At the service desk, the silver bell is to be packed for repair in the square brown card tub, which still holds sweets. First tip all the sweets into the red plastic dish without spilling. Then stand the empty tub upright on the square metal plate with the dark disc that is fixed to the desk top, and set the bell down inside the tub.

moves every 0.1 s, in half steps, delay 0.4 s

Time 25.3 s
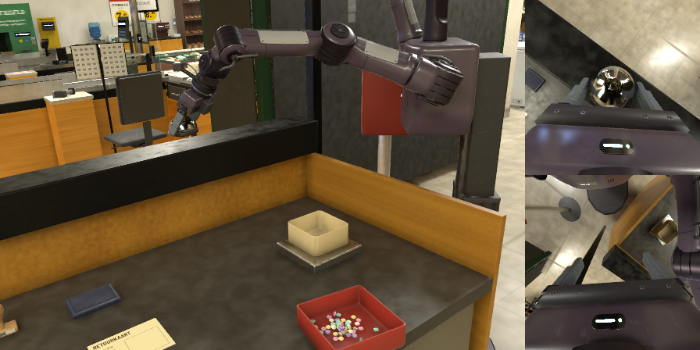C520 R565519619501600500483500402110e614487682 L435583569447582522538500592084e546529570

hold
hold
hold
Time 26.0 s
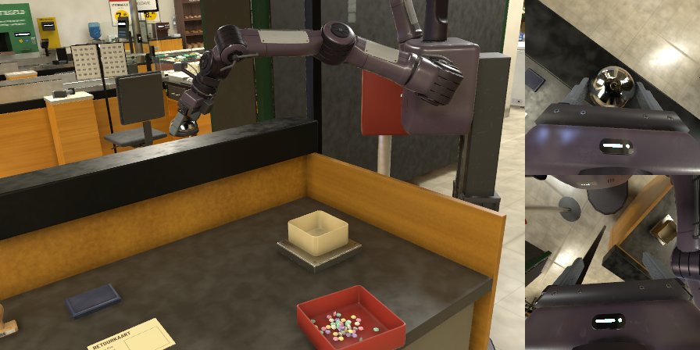C520 R565519619501600500483500402110e614487682 L436583569447582522538500592084e546529571

Le504486482
Le504488482
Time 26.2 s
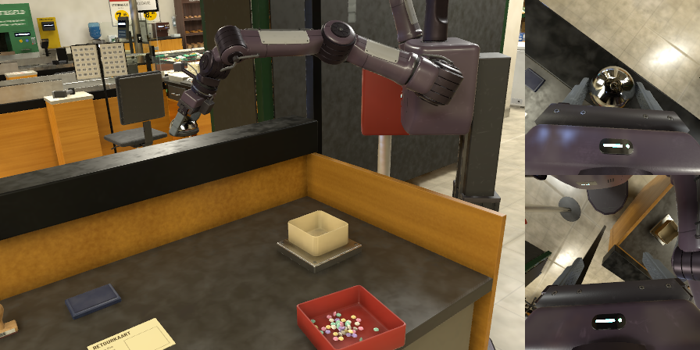C520 R565519619501600500483500402110e614487682 L435583569447582522538500592084e546528570

L508498501e504490486
L517498496
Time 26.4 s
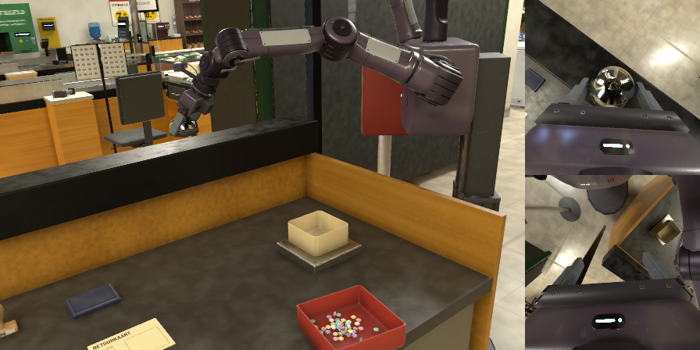C520 R565519619501600500483500402110e614487682 L436583569447582522539500592084e547525569

L530498490498498498500
L553498481499496496500e513486536
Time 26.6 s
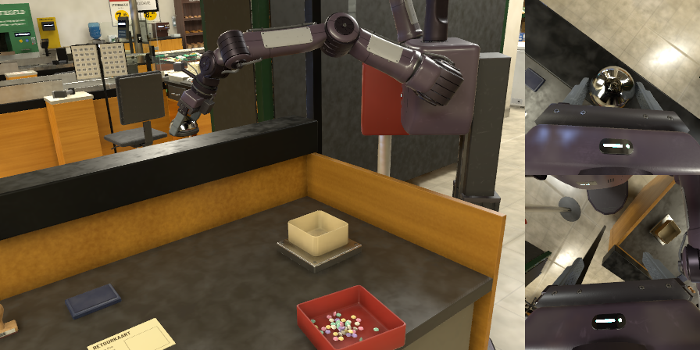C520 R565519619501600500483500402110e614487682 L436583569447582522539500592084e549523568

L575496470499496496500e521480551
L590498462497496494500
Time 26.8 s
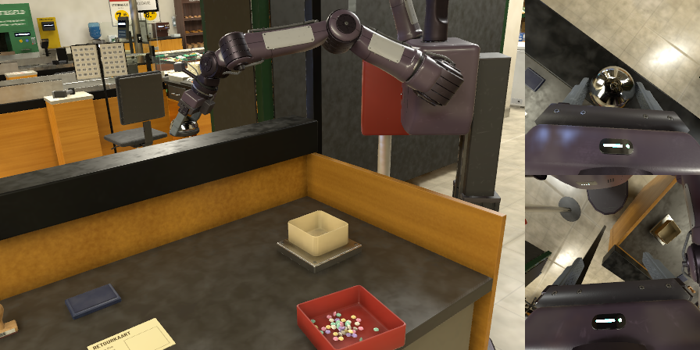C520 R565519619501600500483500402110e614487682 L437583568447582522538500592084e550521568

L596500458497496494500
L599506457499494494500
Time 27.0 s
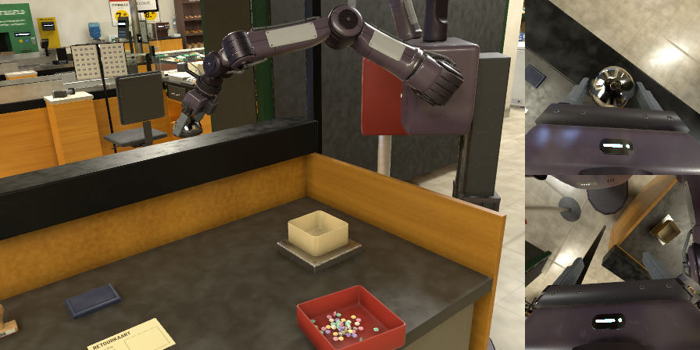C520 R564519619501600500483500402110e614487682 L441583566448583521537500593084e552518572

L597512455499494492500e529474522
L595520454497494492500e531468506
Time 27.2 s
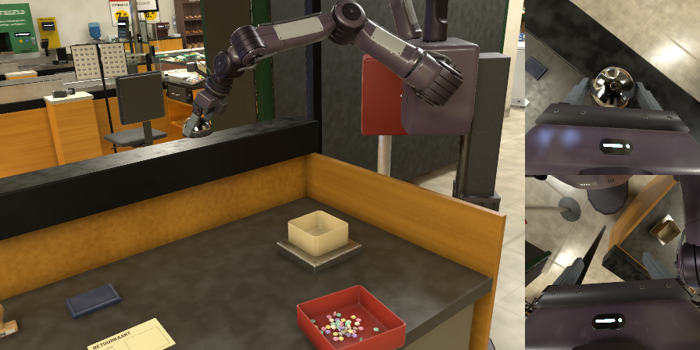C520 R565519619501600500483500402110e614487683 L451583562449584520536500593084e556514578

L595528456497496492500e533466496
L592536460497496492500e527474496
